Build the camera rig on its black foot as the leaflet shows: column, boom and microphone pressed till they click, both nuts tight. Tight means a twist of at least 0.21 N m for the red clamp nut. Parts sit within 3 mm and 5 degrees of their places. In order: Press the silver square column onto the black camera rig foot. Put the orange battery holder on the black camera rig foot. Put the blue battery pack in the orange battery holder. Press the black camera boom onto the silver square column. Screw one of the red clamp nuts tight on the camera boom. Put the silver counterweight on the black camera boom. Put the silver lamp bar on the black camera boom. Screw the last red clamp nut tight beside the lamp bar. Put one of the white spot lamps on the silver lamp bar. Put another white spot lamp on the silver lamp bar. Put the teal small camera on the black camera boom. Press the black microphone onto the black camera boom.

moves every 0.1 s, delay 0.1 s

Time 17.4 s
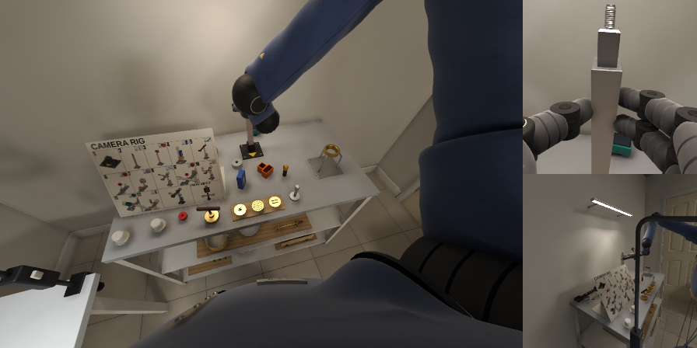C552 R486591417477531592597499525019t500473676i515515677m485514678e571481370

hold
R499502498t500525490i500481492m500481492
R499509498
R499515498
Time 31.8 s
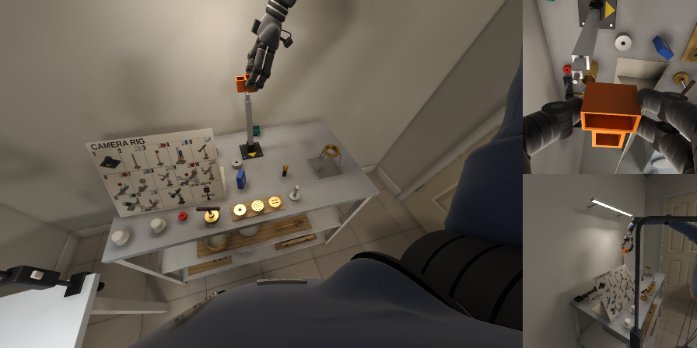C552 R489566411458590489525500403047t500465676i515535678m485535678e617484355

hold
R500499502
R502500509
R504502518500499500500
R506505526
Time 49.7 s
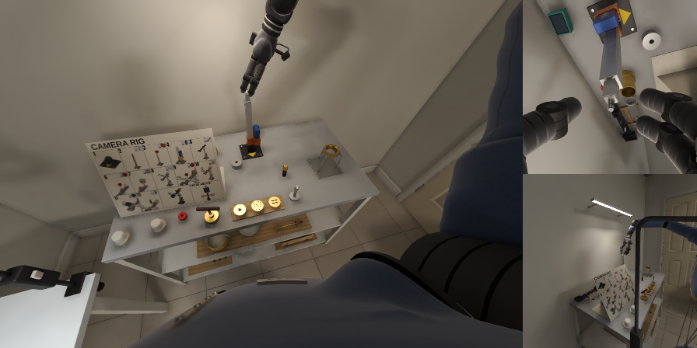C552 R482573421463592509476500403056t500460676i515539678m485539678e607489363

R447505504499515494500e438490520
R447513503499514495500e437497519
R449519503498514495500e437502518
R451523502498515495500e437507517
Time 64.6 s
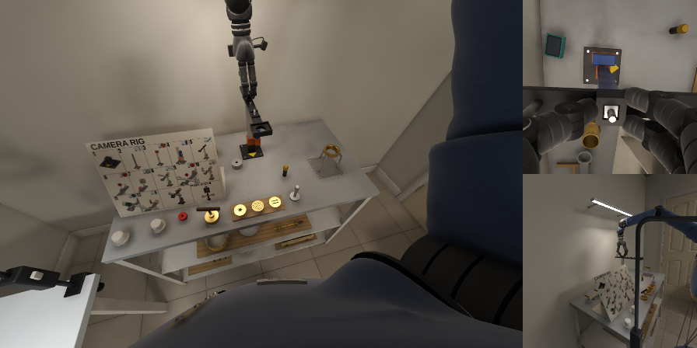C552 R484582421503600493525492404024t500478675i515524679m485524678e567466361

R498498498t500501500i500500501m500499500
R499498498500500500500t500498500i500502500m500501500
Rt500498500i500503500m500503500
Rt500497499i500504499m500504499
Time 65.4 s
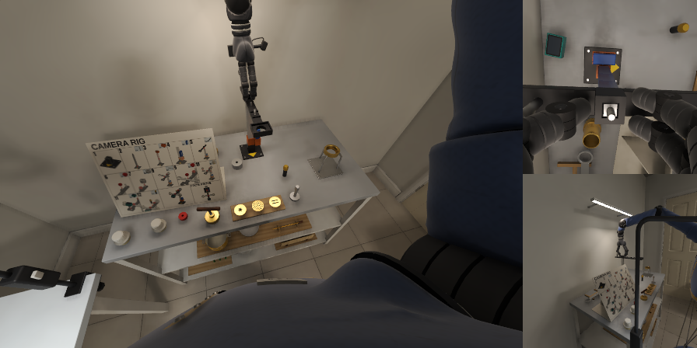C552 R484582421503600494525493403041t500468676i515531678m485531678e567467361

R500499500t500496501
Rt500496501
hold
hold
R499495499t500488501i500507501m500508500
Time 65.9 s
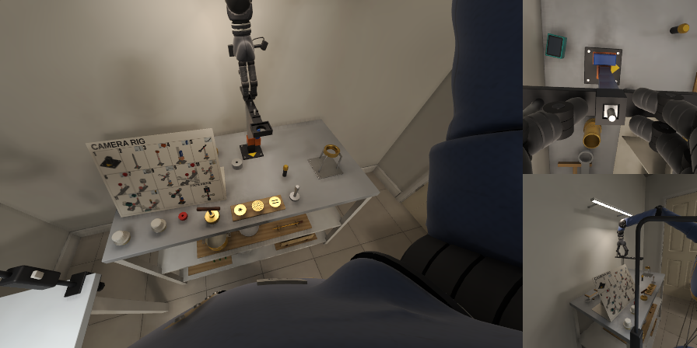C552 R484581421503600494525493403044t500465677i515532678m485532678e567467361

R498489498500499500500t500487500i500507500
R492483496501496500500t500494500i500506500
R484479494504492501500t500502500
R472481490508486502500t500504500
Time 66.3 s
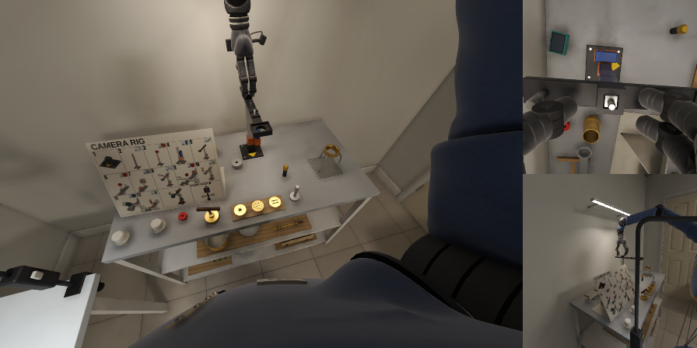C552 R481575420502600496531496405060t500457677i515539678m485539678e566463358

R463487487511480502500e489487490
R457492486512477503500e487487491
R455496487513475503500
R455501490514474502500
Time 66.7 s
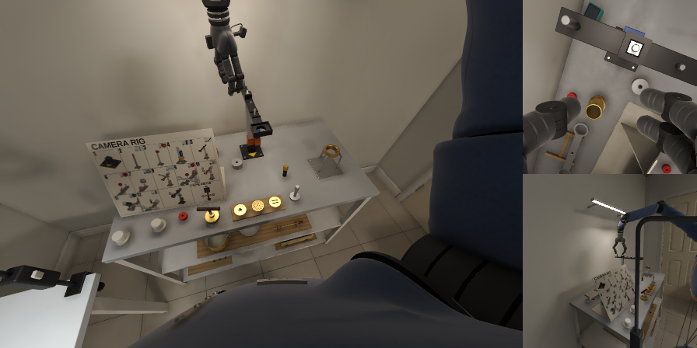C552 R463572416497599514560513421058t500459677i515539678m485539678e560457354

R455508493514473501500
R458518498513472499500
R464528504511472498500e476508507
R473538509510471497500
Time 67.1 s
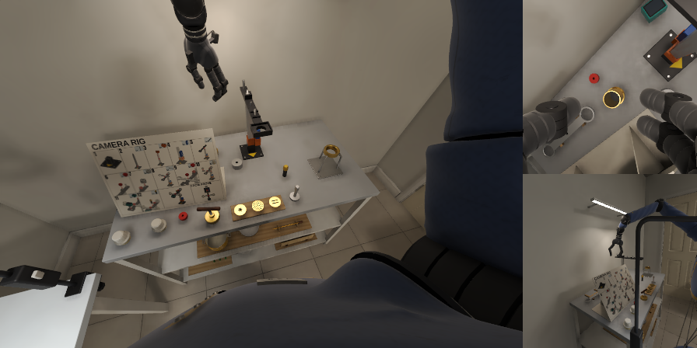C552 R445580416490595529587523456058t500459677i515539678m485539678e549457355

R481543512508471495500e488527521
R486547514506471494500e491537528
R488548515504471493500e486534524
R486548513502471491500e482537524
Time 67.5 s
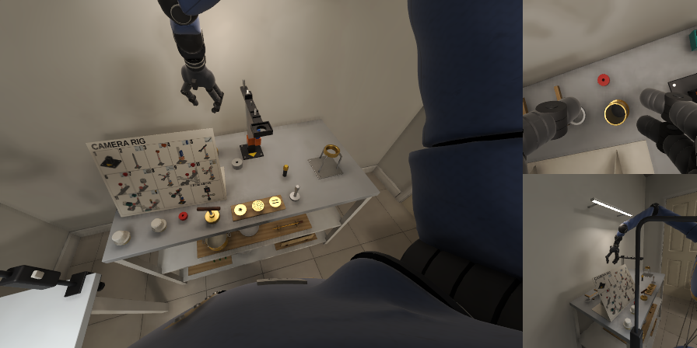C552 R438600422485594532599516499058t500459677i515539678m485539678e542468363

R483548511499471490500e480545527
R481547511497471490500e479551528
R481546511495471490500e474554525
R483545511493472490500e467551519
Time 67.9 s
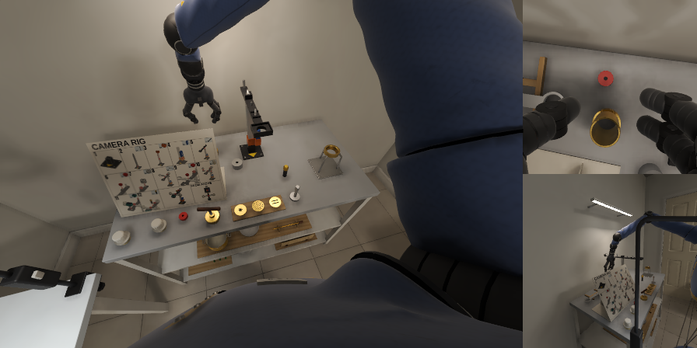C552 R431621427488597521591502542058t500459677i515539678m485539678e532488373

R484542511492473490500e462548513
R488538511491475491500e460546509
R491535511491478492500e457540503
R495526509494483494500
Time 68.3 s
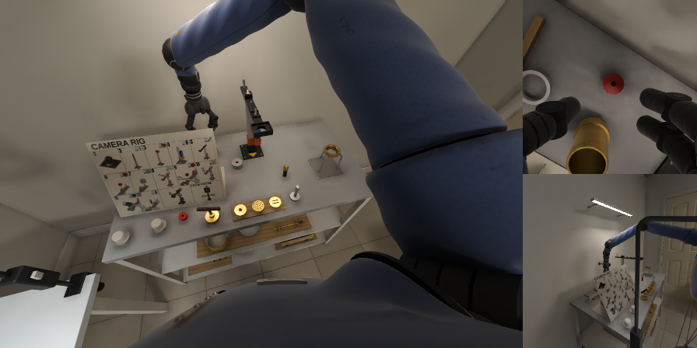C552 R426639432497600504569499573058t500459677i515539678m485539678e516506377

R497515505496489496500
R499506502
R500501500500499500500
hold
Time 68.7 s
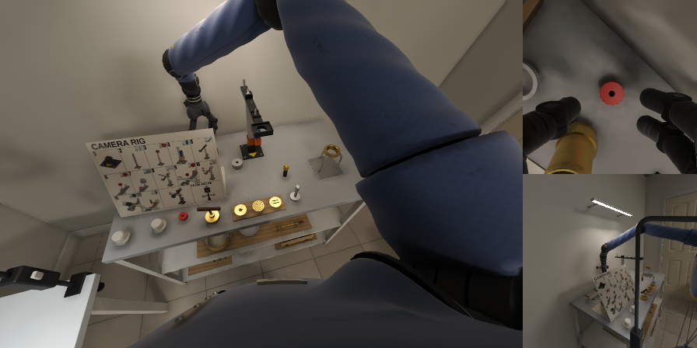C552 R425643434500600500561500580058t500459677i515539678m485539678e510510376

R499498499
hold
hold
R499499499
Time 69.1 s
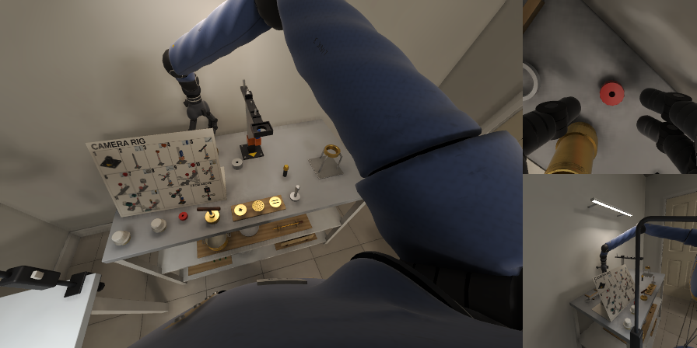C552 R425643434500600500561500579058t500459677i515539678m485539678e509510376

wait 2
R499508498t500505500i500496500m500495500
R499518498i500495500
R499526498500499499500t500506500i500495500m500494500
R500527499t500506500i500495500m500494500
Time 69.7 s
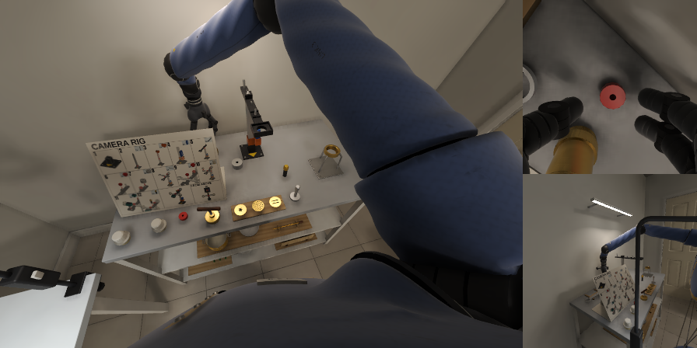C552 R425649434500600500561500579050t500463677i515535678m485535678e508515377

R500520499t500506500i500495500m500494500
R501511499t500506500i500495500m500494500
Rt500506500i500495500m500494500
Rt500506500i500495500m500494500
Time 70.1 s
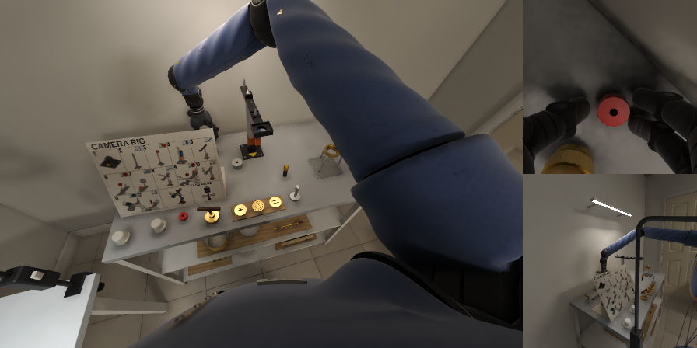C552 R425657434501600500560500580034t500472677i515529678m485527678e507519377

R499498499t500506500i500495500m500494500
Rt500506500i500495500m500494500
Rt500506500i500495500m500494500
Rt500500499i500495500m500499499
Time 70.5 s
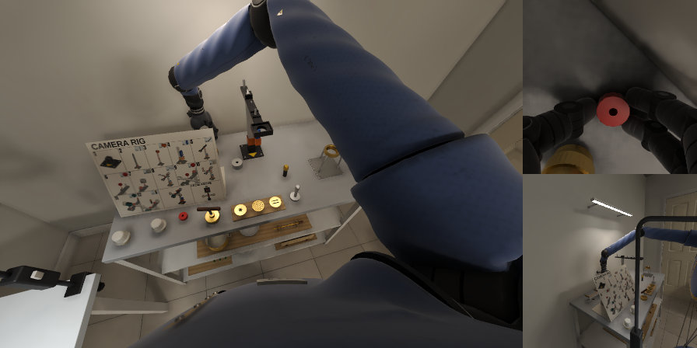C552 R425657434500600500560500580024t500477677i515524678m485523679e507519377

Rt500506498i500496499m500495498
Rt500517493i500489496m500487495
Rt500522491i500487494m500484494
Rt500520492i500486495
